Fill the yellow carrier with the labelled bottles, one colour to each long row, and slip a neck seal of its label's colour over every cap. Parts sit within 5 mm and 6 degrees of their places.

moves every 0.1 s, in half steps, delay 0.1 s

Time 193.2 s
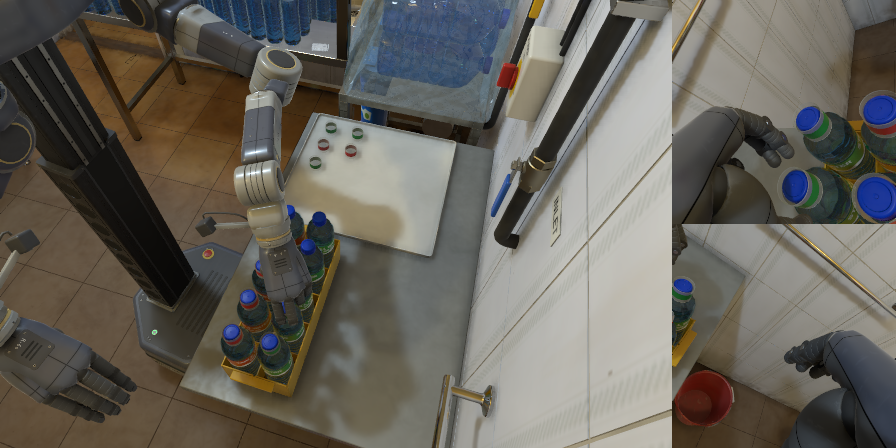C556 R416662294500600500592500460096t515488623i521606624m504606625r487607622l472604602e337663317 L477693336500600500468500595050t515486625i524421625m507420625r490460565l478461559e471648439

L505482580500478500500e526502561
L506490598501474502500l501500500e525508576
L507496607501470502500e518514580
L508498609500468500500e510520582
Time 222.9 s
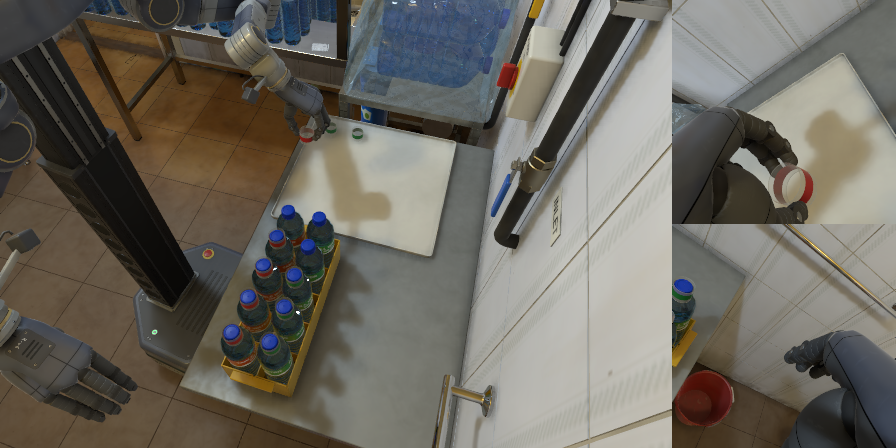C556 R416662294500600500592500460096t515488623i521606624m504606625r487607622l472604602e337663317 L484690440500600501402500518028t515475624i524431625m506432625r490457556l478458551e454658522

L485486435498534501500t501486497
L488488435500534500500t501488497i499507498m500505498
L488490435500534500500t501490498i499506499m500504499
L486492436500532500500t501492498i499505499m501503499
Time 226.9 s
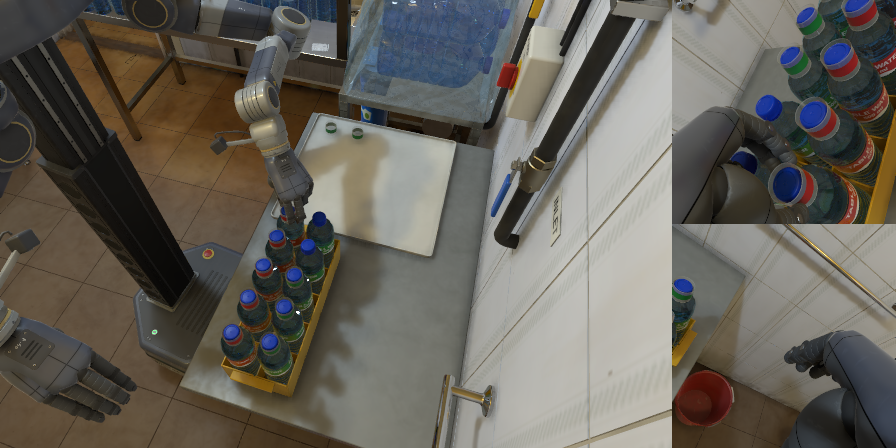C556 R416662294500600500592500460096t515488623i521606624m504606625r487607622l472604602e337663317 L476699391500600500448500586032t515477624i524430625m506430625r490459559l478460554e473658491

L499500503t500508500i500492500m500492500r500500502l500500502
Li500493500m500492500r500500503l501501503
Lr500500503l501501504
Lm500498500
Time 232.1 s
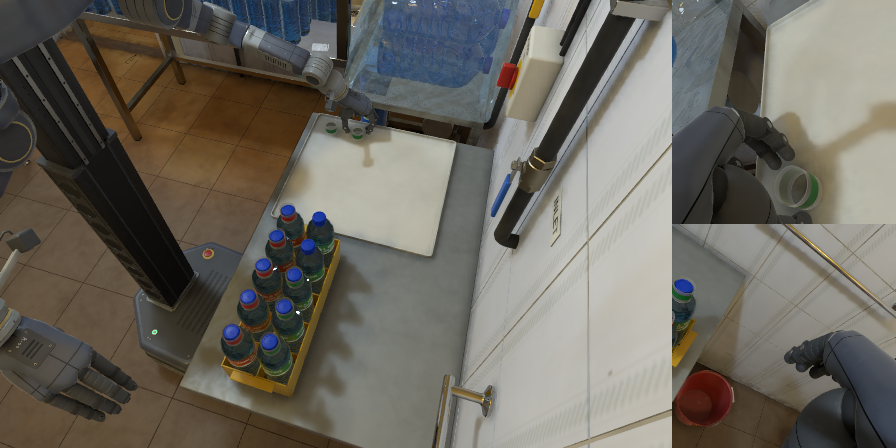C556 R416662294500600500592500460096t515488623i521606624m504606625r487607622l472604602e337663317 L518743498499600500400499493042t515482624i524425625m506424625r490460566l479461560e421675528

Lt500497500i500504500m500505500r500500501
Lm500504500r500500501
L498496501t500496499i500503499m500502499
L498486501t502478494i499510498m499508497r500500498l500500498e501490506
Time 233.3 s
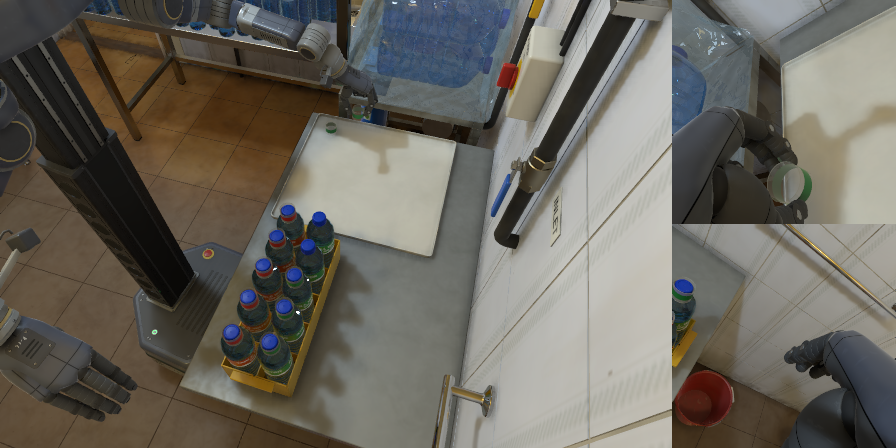C556 R416661294500600500592500460096t515488623i521606624m504606625r487607622l472604602e337663317 L516717492500600500400500498028t515474624i524431625m506431625r490460560l479460554e423666535

L479434420500522500500t500492498i499505499m500504499l500499498
L478442414498522501500
L476450410498524501500t500493499r499499499l500499499
L476458407500524500500t501491498l500499499e559480482
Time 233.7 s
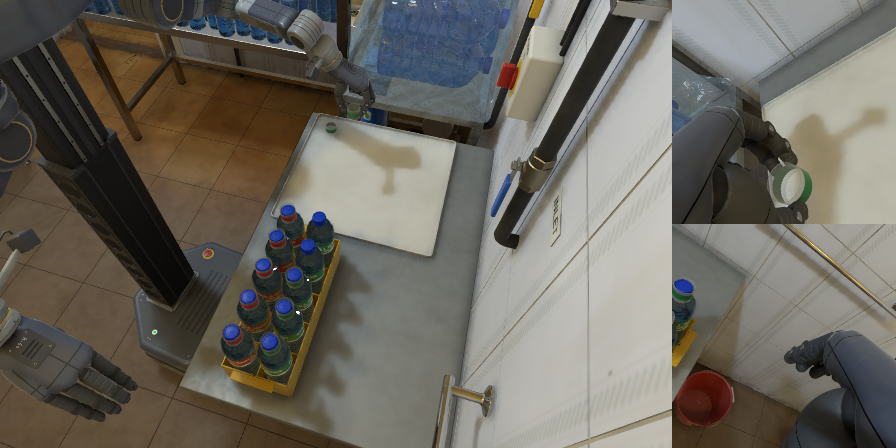C556 R416662294500600500592500460096t515488623i521606624m504606625r487607622l472604602e337663317 L512702474500600500401500513030t515475624i524431625m506430625r490459557l479460552e432661535

L474462404500524500500t501488497i499506498m500505498r500499499e565480476
L473468402500526500500r500499499l500499499e565484469
L473472402500526500500t501487497i499507498m500506498r500498499e566486462
L475476401500526500500t501484496i499509498m500508497e566488455
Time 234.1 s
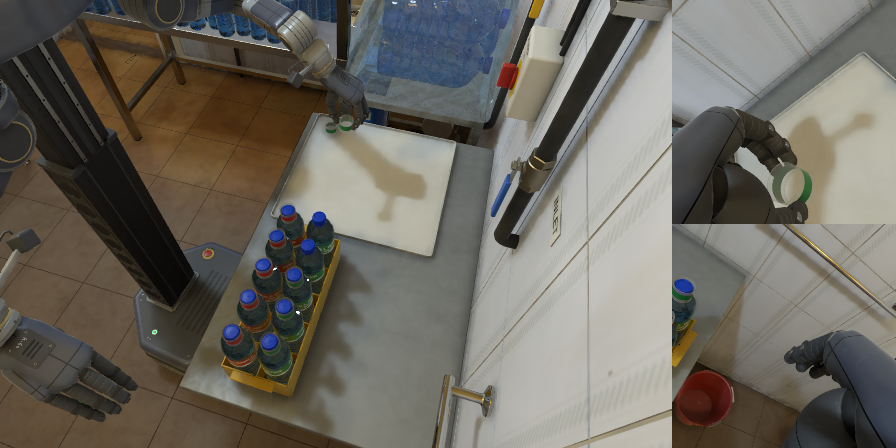C556 R416662294500600500592500460096t515488623i521606624m504606625r487607622l472604602e337663317 L507694453500600500405500532029t515475624i524431625m506431625r490458556l478459551e445657530

L474478399498526501500t502482495i499510498m500509497e567488448
L472482400498526501500e564488442
L474484399500526500500e561488434
L474486399500526500500m500508498e557488430
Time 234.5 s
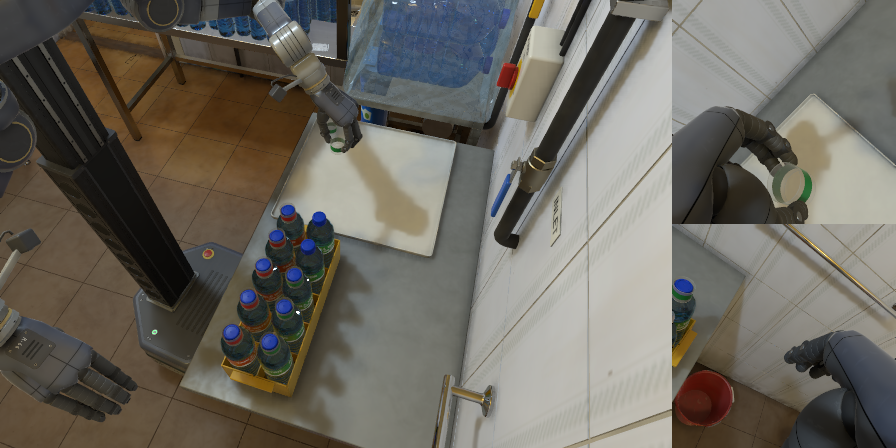C556 R416662294500600500592500460096t515488623i521606624m504606625r487607622l472604602e337663317 L502689430500600500414500550029t515475624i524431625m506431625r490457556l478458551e460654519

L474488399497526499500e550488427
L474488399497526499500t501484496e545488423
L471490399500526500500e541488419
L472492400500526500500t501485497i499508499m500507498e534488415
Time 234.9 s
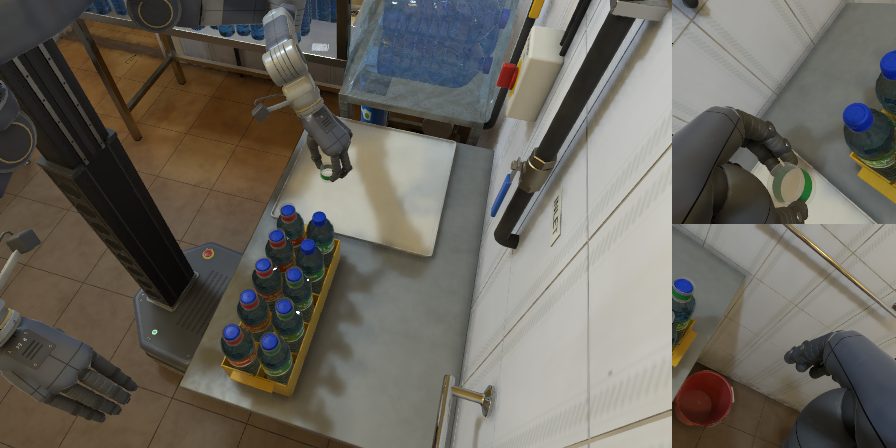C556 R416662294500600500592500460096t515488623i521606624m504606625r487607622l472604602e337663317 L496687407500600500425500567029t515475624i524431625m506431625r490457556l478458551e472651502

L474494399497526499500e525492416
L475496406497524499500t501486497m500506498e519490422
L477496416499522498500t501489497i499506498m500505498e513488427
L482496432499518498500t501492498i499505498m500504499e508492438
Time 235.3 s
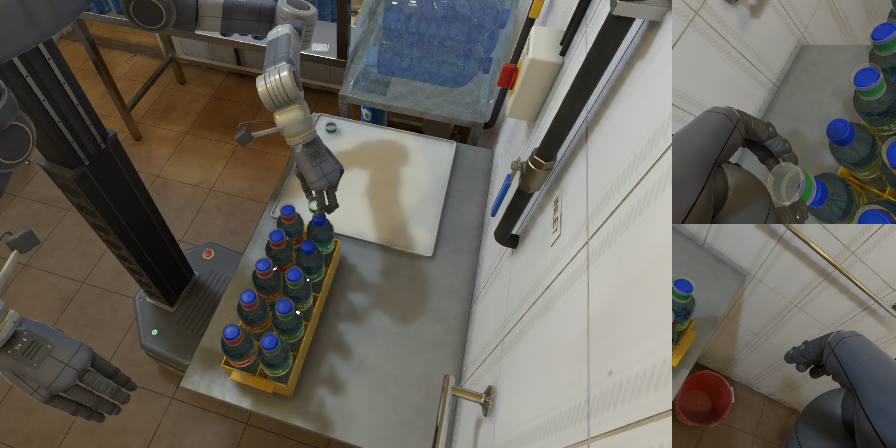C556 R416662294500600500592500460096t515488623i521606624m504606625r487607622l472604602e337663317 L491686384500600501440499580029t515475624i524431626m506431625r490457556l478458551e478648483

L484498449498514501500t501494499i499504499m500503499l500500501e503496454
L489498460498512501500t501492498r500501501e502496464
L492498470497508499500t501488498i499506499m500505499
L494498485499504498500t501487497
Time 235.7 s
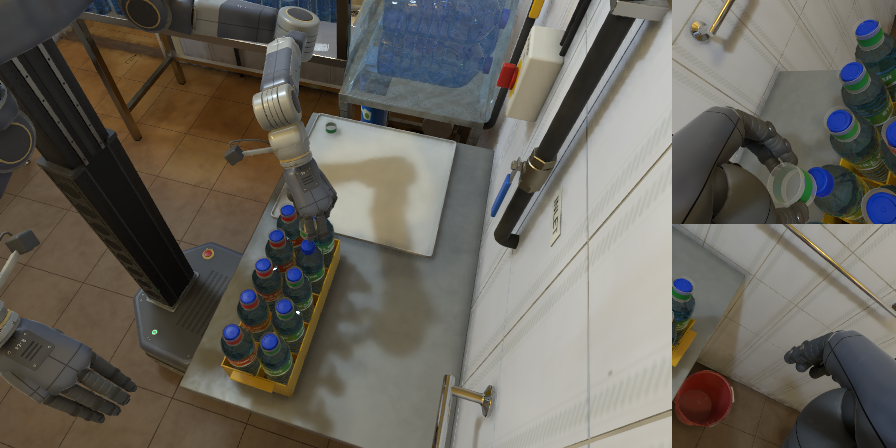C556 R416662294500600500592500460096t515488623i521606624m504606625r487607622l472604602e337663317 L488685371500600501450499587030t515476624i524431625m506431625r490457556l478458551e479646472

Lr500499499
Lt501489497m500505498
L499500503498500501500t501490498l501500499
L499500503t501491499i499506499
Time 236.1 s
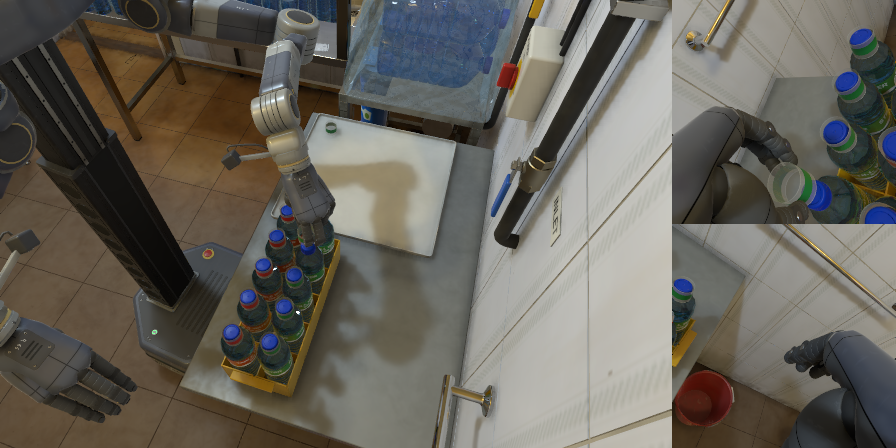C556 R416662294500600500592500460096t515488623i521606624m504606625r487607622l472604602e337663317 L487685369500600500452500588029t515475624i524431625m506430625r490457556l478458551e480646470

Lt501490498
L500510504m500504499
L499522505t501491498i499505499m500503499
L499528505t501492499i499504499
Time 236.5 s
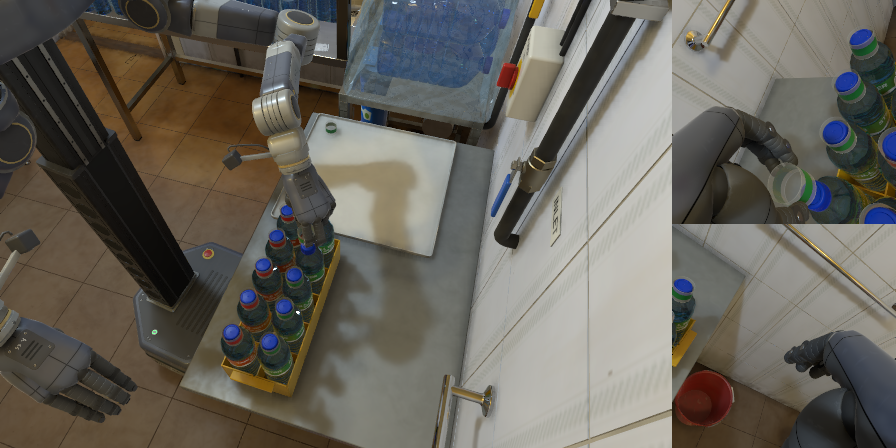C556 R416662294500600500592500460096t515488623i521606624m504606625r487607622l472604602e337663317 L487686369500600500452500588029t515476624i524431626m506431625r490457556l478458551e479647470

L499530503t501493499r500500501l500500501
L499532503m500503500r500501501
L498532504t500494499m500502500r500501502
L499530503i499503499l501501501e497508502
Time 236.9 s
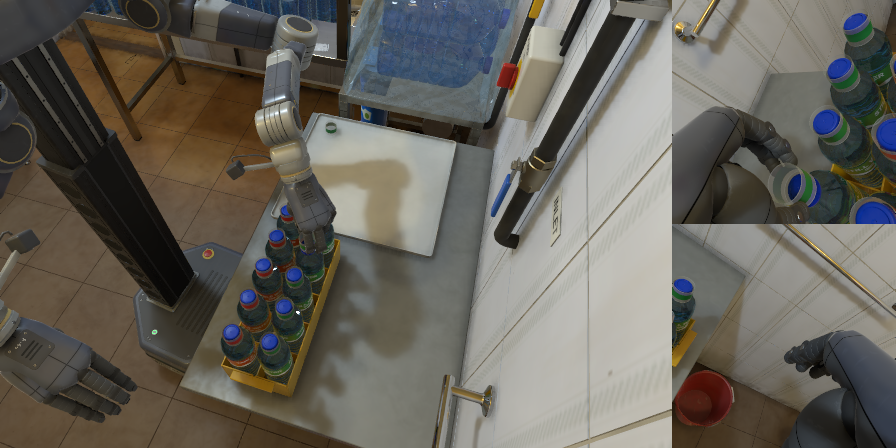C556 R416662294500600500592500460096t515488623i521606624m504606625r487607622l472604602e337663317 L487693369500600500452500588030t515476625i524431626m506431625r490457556l478458551e478651471

L499524503t500496499i499502499m500501499e497506499
L499514503t500498500i500501500m500501500r500500499l500499500
L499506503t500501500i500499500m500499500l500499499
Lt500502500i500498500m500498500
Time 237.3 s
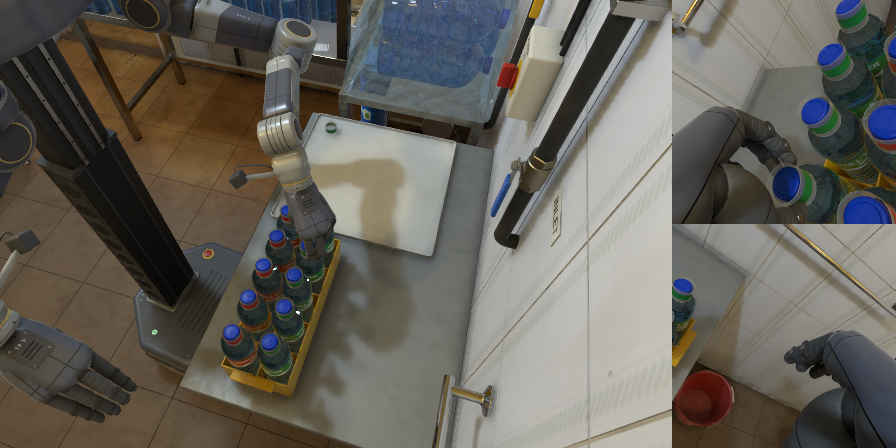C556 R416662294500600500592500460096t515488623i521606624m504606625r487607622l472604602e337663317 L487698369500600500452500588031t515476625i523430625m506430625r490458558l479459552e477653471

Lt500503500i500497500m500496500
Lt500504500i500496500m500495500
Lt500508500i500492500m500492500r500502503l500502502
Lm500494500r500502506l501503503
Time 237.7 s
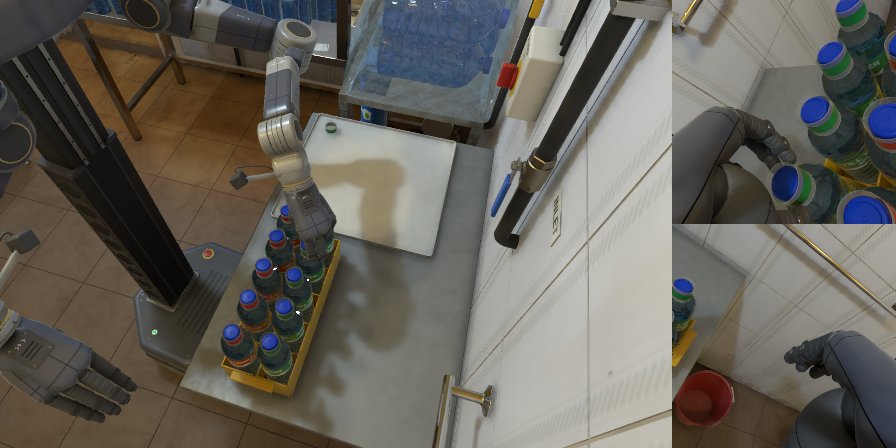C556 R416662294500600500592500460096t515488623i521606624m504606625r487607622l472604602e337663317 L487699369500600500452500588038t515480625i523427625m506426625r490458557l478458551e477653471

Ll501502506
L498498504t500501500
Lr500500502l500500503
Lr500500502l500500502
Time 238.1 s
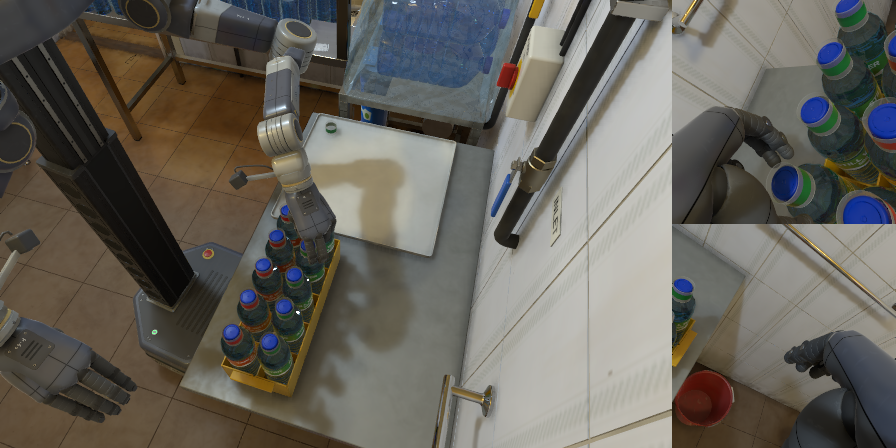C556 R416662294500600500592500460096t515488623i521606624m504606625r487607622l472604602e337663317 L487699369500600500452500588050t515486625i523421625m506420625r490460563l479461557e477653471

Lr500500502l500500502
L498498504r500500502
hold
L498492504
L499480503
L501468506
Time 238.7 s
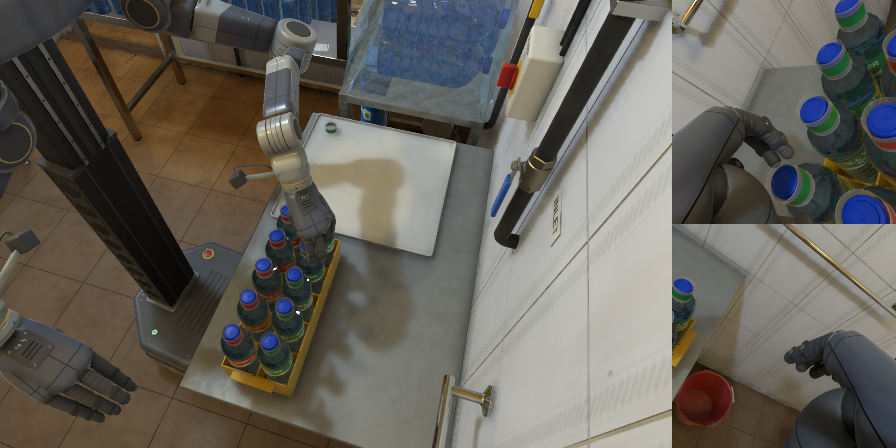C556 R416662294500600500592500460096t515488623i521606624m504606625r487607622l472604602e337663317 L487698369500600500452500588050t515486625i523421625m506420625r490460566l479461559e477653471

L500462512500498500500
L499466526500490500500
L501472546500482500500
L504482567500476500500e499496547
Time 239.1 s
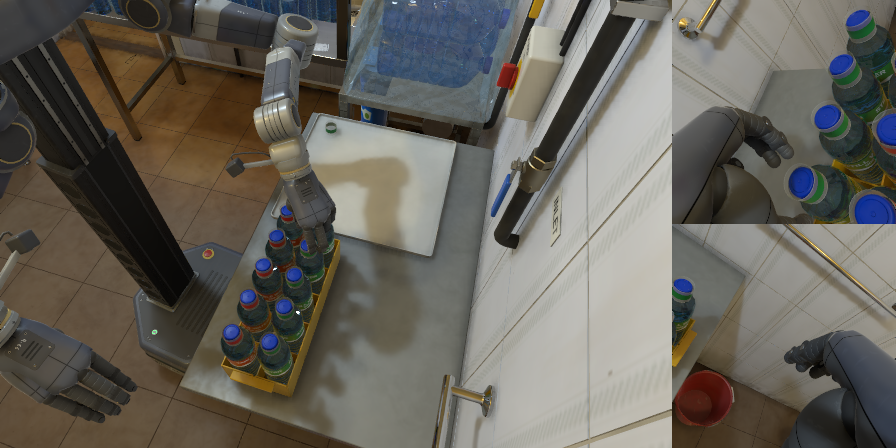C556 R416662294500600500592500460096t515488623i521606624m504606625r487607622l472604602e337663317 L487691371500600500449500586050t515486625i523421625m506420625r490460566l479461559e478650473

L505490580500470500500e495500556
L506496587500466500500e490506559
L507500588501466502500e486510559
L507502588503468501500e483512558
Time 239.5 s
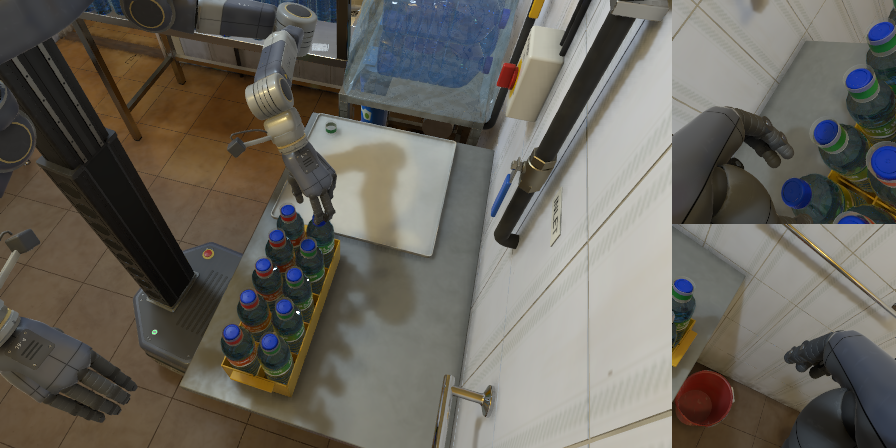C556 R416662294500600500592500460096t515488623i521606624m504606625r487607622l472604602e337663317 L489688388500600499431501572050t515486625i523420625m506420625r490460566l479461559e477651485

L504502588502466499500e480512558
L504502588500466500500e476510555
L505504589501466502500e473510557
L505504589501466502500e469512555
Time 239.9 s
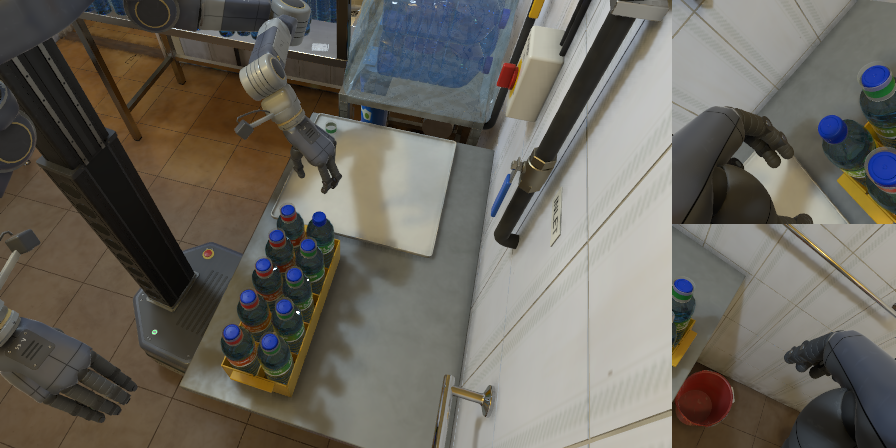C556 R416662294500600500592500460096t515488623i521606624m504606625r487607622l472604602e337663317 L490689407500600499415501552050t515486625i523420625m506420625r490460566l479461559e472654499

L506504587502466499500e467512551
L506506587502466499500e465510551
L506508587501466502500e462510550
L504508588501466502500e457510550
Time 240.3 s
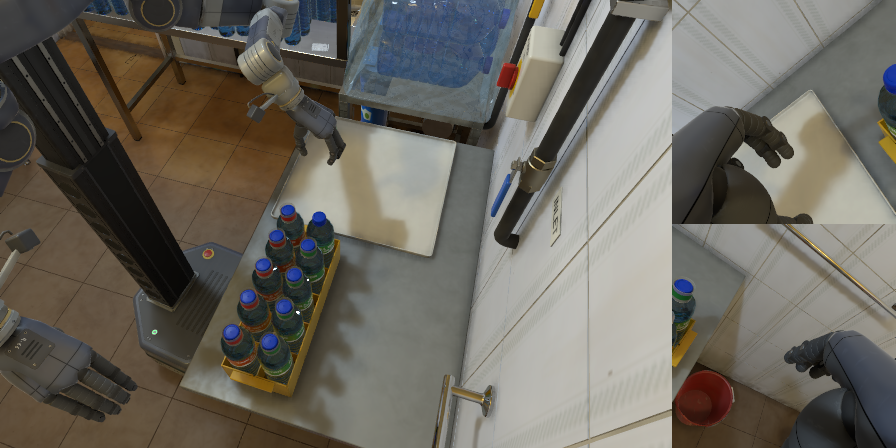C556 R416662294500600500592500460096t515488623i521606624m504606625r487607622l472604602e337663317 L492690426500600499404501528050t515486625i523420625m506420625r490460566l479461559e464656511

L504510588502468499500e454510548
L506512587502468499500e453510546
L506514587501466502500e451508542
L506514587500466500500e446508538
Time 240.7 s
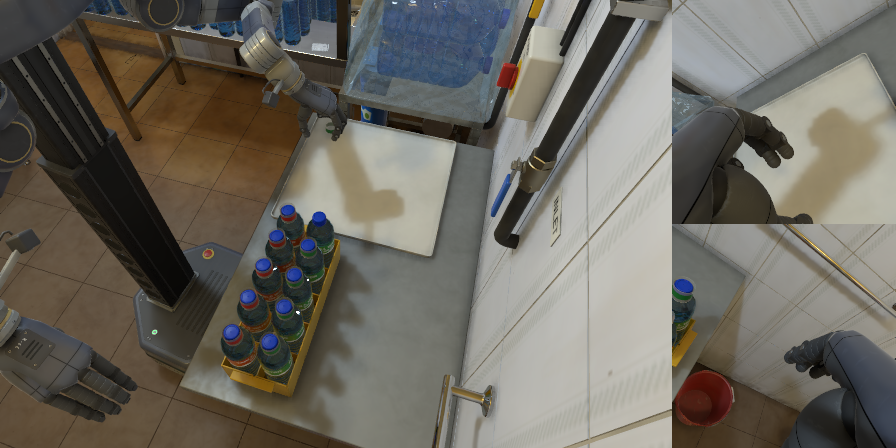C556 R416662294500600500592500460096t515488623i521606624m504606625r487607622l472604602e337663317 L493692445500600500400500503050t515486625i523420625m506420625r490460566l479461559e453659522

L504516588500466500500e443506538
L504520588500466500500
L506524587503466501500
L506526587503466501500
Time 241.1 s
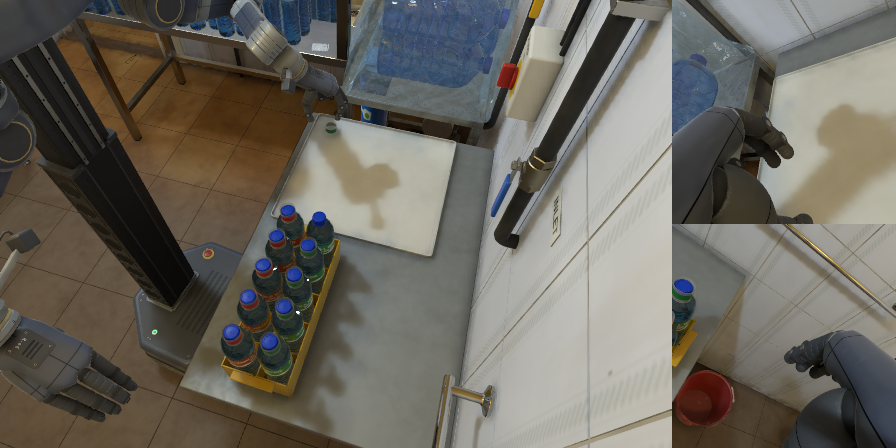C556 R416662294500600500592500460096t515488623i521606624m504606625r487607622l472604602e337663317 L494696464500600499403500477050t515486625i523420625m506420625r490460566l479461559e440661531

L506530587500466500500e445506520
L506538587500466500500e446506518
L506546587500466500500e449512511
L506556582500468500500e452516505
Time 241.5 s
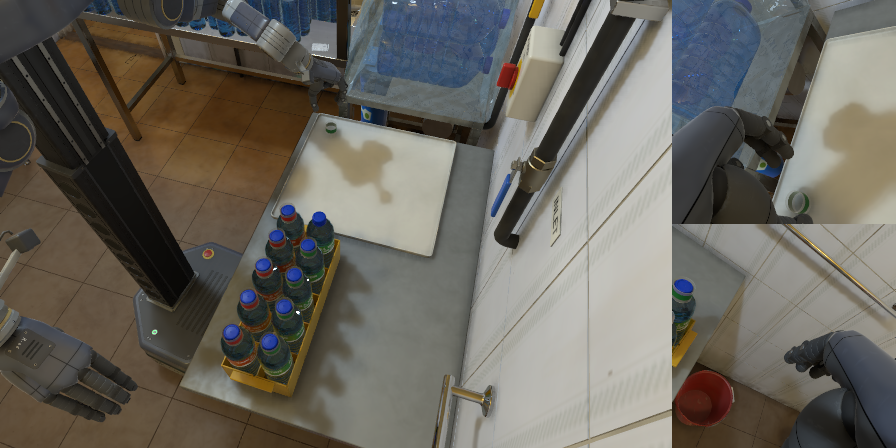C556 R416662294500600500592500460096t515488623i521606624m504606625r487607622l472604602e337663317 L496704483500600500412500452050t515486625i523420625m506420625r490460566l479461559e427663535

L506568578502470499500e458518499
L503576565502474499500e466522494
L502580547500482500500e475524489
L501576530500488500500e486522487
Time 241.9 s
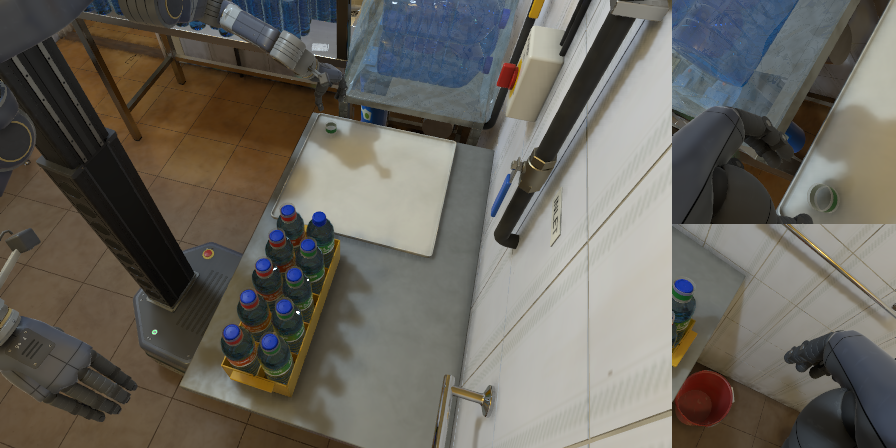C556 R416662294500600500592500460096t515488623i521606624m504606625r487607622l472604602e337663317 L497718500500600500425500434050t515486625i523420625m506420625r490460566l479461559e418667535

L500566516e502504496
L499552505e512492505
L499534503e510496501
L498520501e502502496
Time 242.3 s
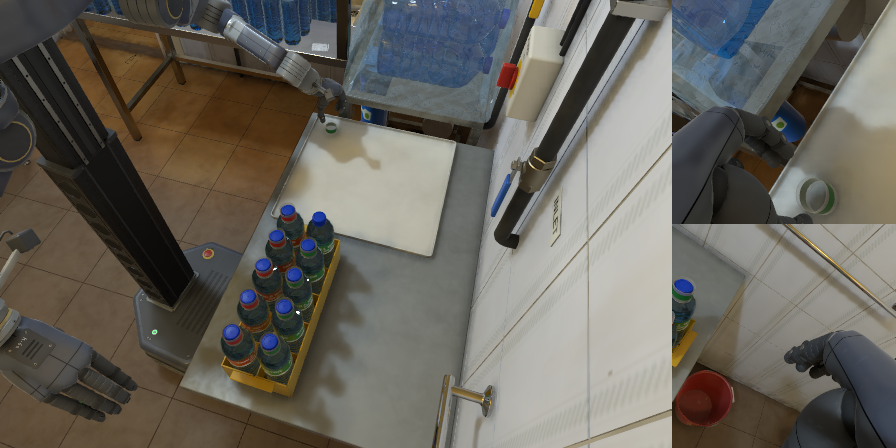C556 R416662294500600500592500460096t515488623i521606624m504606625r487607622l472604602e337663317 L498733504500600500429500430050t515486625i523420625m506420625r490460566l479461559e417668534

hold
hold
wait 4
L500500500
hold
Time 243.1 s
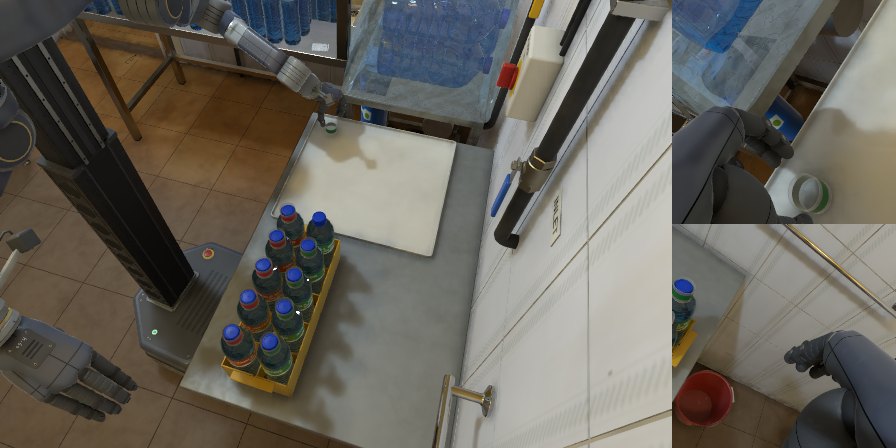C556 R416662294500600500592500460096t515488623i521606624m504606625r487607622l472604602e337663317 L498736504500600500429500430050t515486625i523420625m506420625r490460566l479461559e417669534

L498500501500498500500
hold
hold
L497508499
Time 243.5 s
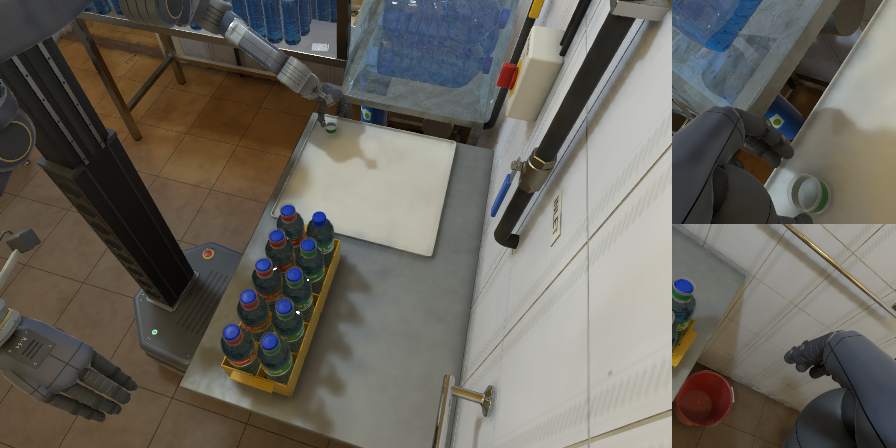C556 R416662294500600500592500460096t515488623i521606624m504606625r487607622l472604602e337663317 L498736504500600500429500429050t515486625i523420625m506420625r490460566l479461559e418669534

L496516500
L496526500
L498530501t500496500i500504500m500504500
L498526501t500489500i500511500m500511500
